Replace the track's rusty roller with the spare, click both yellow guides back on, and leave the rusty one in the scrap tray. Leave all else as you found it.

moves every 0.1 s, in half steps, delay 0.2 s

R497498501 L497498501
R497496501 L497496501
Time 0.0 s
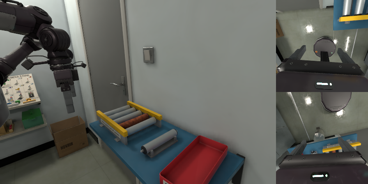C517 R437550372500600500454500589110e395476309 L402565459500600500546500411110e339488498

R497486501e503488504 L497488501e503490499
R496474500e503474504 L498476499e503476499
R496464498e503462504 L496464498e503464499
R496456498e502458505 L496454500e503460499
R497446501e501454507 L497446501e501456498
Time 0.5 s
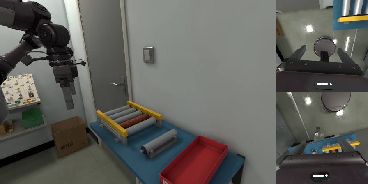C517 R437546372500600500454500589110e395473309 L402561459500600500546500411110e339485498

R497450501e501456507 L497452501e501458498
R497458501e502458505 L497458501e503460499
R497460501e504460505 L497462501e503462499
R497458501e504460505 L497460501e503462499
R497462501e504460505 L496462500e503462499
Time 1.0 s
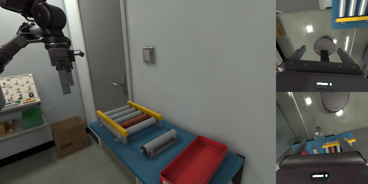C517 R437534372500600500454500589110e394461309 L402548459500600500546500411110e339473498

R496462500e503458504 L496460498e503462499
R496460498e503458504 L497458501e503460499
R498458499e504458505 L497458501e503460499
R497456501e504458506 L497458501e503460499
R497458501e504458506 L497460501e503462499
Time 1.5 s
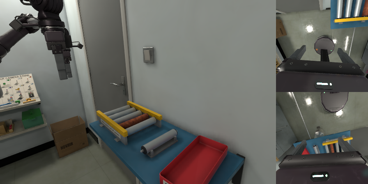C517 R437523372500600500454500589110e394450309 L402537459500600500546500411110e339462498

R496460500e504460505 L497460501e503462499
R496460500e504460505 L496460500e503462499
R497460501e504460505 L496460498e503462499
R497462501e504460505 L498464499e504462500
R497472501e508462502 L497472501e506466501
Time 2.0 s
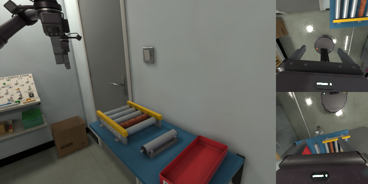C517 R437511372500600500454500589110e394439309 L402526459500600500546500411110e339451498

R496484500e508476502 L497484501e504480502
hold
hold
hold
L496496500
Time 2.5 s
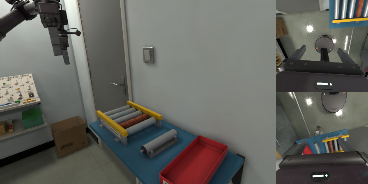C517 R437507372500600500454500589110e395432309 L402521459500600500546500411110e339444498

hold
B501498501
B506492507
B513481517
B520470527
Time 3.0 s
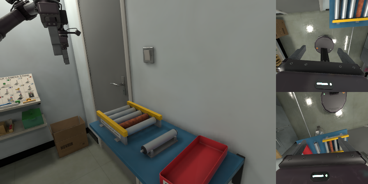C517 R437506372500600500454500589110e395432309 L402521459500600500546500411110e339444498

R513504493 B526461534
B531455539
B534451543
B535451544
B534453543
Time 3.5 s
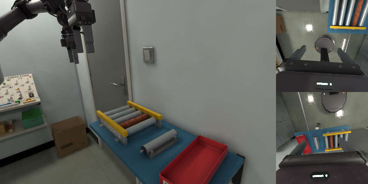C517 R464507377500600500442500582110e431432309 L417521457500600500558500418110e349444488

B531457539
B526463534
B520471526
B512481517
B505492507
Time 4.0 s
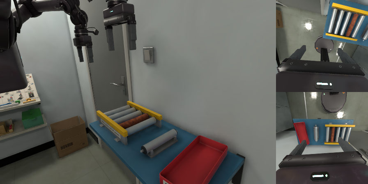C517 R487507386500600500432500573110e461432313 L430521459500600500568500427110e357444481

hold
hold
hold
hold
hold
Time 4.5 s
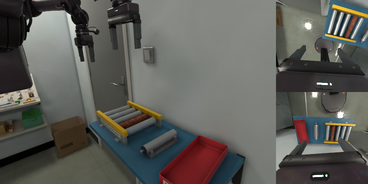C517 R489506387500600500430500572110e468432314 L430521459500600500570500428110e359444479

hold
hold
R492496498
hold
hold
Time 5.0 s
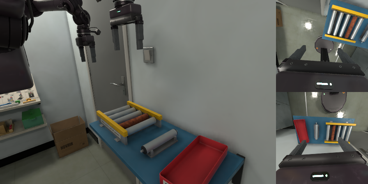C517 R491507387500600500430500572110e468432314 L432521459500600500570500428110e360444479

R498500499
R502502496501500503500
R505504491503502504500
R504508484506502505500
R503510481507502508500e504514479
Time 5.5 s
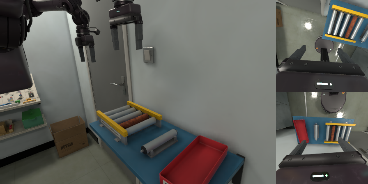C517 R491507387499600500430499572110e468432314 L431521459500600500570500428110e360444479

R505512478508502511500e502514479
R503516477511502514500e505522473
R502524474512502515500e507530468
R501530476513502518500e508534463
R497534476517502520500e510542463
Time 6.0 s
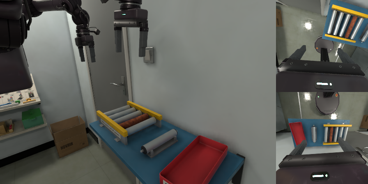C517 R492511381488599509433485573110e469437306 L431521459500600500570500428110e360444479

R490538479519500521500e510550458
R486542484522498523500e509556460
R483544489524496523500e510562463
R481546497525496522500e512568468
R481548506527496518500e512572472
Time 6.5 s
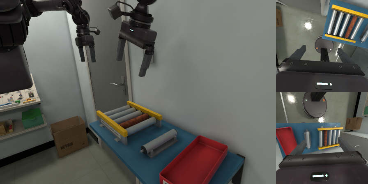C517 R491522375468591526439459567110e471451294 L431521459500600500570500428110e360443479

R482548513528494515500e510574476
R485550520526494511500e514580485
R489552526523494507500e518580496
R487552534523492503500e518582505
R485554542522488500500
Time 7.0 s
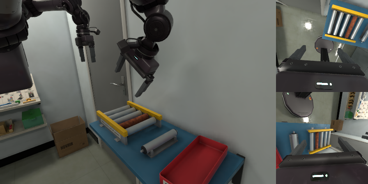C517 R488536379453575545444434550110e474472286 L431521459500600500570500428110e360444479

R482552552520486497500
R475554557516482495500e532572539
R469550565515478492500e534566551
R466548570513474488500e536552561
R458550568509472487500e537542568
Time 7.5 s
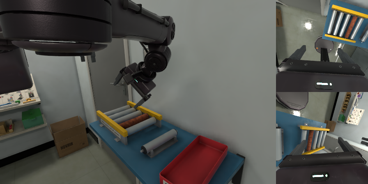C517 R484551393446567552437427528110e480492291 L431521459500600500570500428110e360444479

R459542567506470483500e536530575
R458542560506466480500e534518578
R462540552505464478500e534506583
R467538546502464474500e530494583
R475534539499466470500e527484583
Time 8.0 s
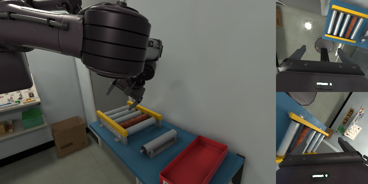C517 R474564411442571540423436501110e490502310 L431521459500600500570500428110e360443479

R486532531498466470500e522476581
R497530523496466469500e516472578
R509526518495466466500e513464576
R518522514495468466500e507458569
R528516507494472468500e504456563
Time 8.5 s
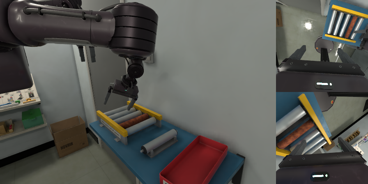C517 R470574420454586521412460473110e496497331 L431521459500600500570500428110e360443479

R534510504494474468500e500454556
R539506502494476468500e497460550
R540502500493480470500e494462546
R541498499493482474500e492462541
R541494499494484477500e493466532
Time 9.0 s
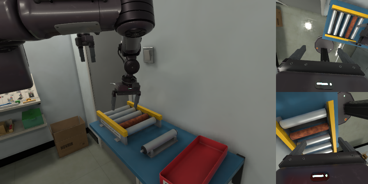C517 R480578422479598507414485452110e497485347 L431521459500600500570500428110e360443479

R535494498495488479500e493476526
R528492498495492484500e493482526
R521494498497494489500e494484520
R513496497499496493500
R505496498500498496500
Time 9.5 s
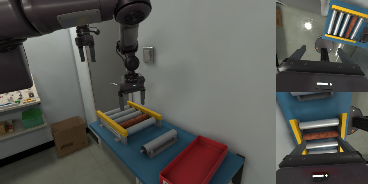C517 R490576423497600500419498442110e495477354 L431521459500600500570500428110e360443479

hold
hold
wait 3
R495498497
hold
hold
